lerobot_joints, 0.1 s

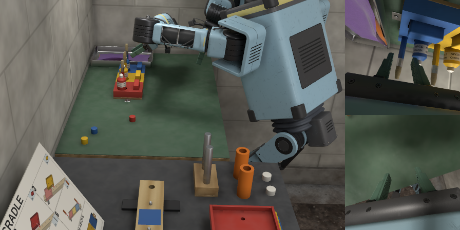R joints 120 -9 -85 111 -100 91 -95, 300 141 141, 21 15 -97, 57 -82 0, 54. L joints 120 32 -108 104 -139 99 118, 605 245 103, 60 55 -58, -67 74 0, 40. Torso joints 409. Base. Camera -816 1535 898, 58 -64 -50, -73 -68 3
{"right_j1.pos": 120.1, "right_j2.pos": -9.1, "right_j3.pos": -85.1, "right_j4.pos": 111.0, "right_j5.pos": -99.9, "right_j6.pos": 91.4, "right_j7.pos": -94.8, "right_grip.pos": 49, "left_j1.pos": 120.2, "left_j2.pos": 31.6, "left_j3.pos": -108.1, "left_j4.pos": 104.0, "left_j5.pos": -139.2, "left_j6.pos": 99.0, "left_j7.pos": 117.9, "left_grip.pos": 36, "t1.pos": 409.3, "forward.pos": 0.0, "left.pos": 0.0, "turn_left.pos": 0.0}

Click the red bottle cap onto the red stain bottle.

{"right_j1.pos": 120.1, "right_j2.pos": -9.2, "right_j3.pos": -85.1, "right_j4.pos": 111.0, "right_j5.pos": -99.9, "right_j6.pos": 91.4, "right_j7.pos": -94.8, "right_grip.pos": 49, "left_j1.pos": 122.0, "left_j2.pos": 35.5, "left_j3.pos": -104.7, "left_j4.pos": 107.4, "left_j5.pos": -132.8, "left_j6.pos": 96.2, "left_j7.pos": 112.4, "left_grip.pos": 36, "t1.pos": 409.3, "forward.pos": 0.1, "left.pos": 0.1, "turn_left.pos": 0.0}
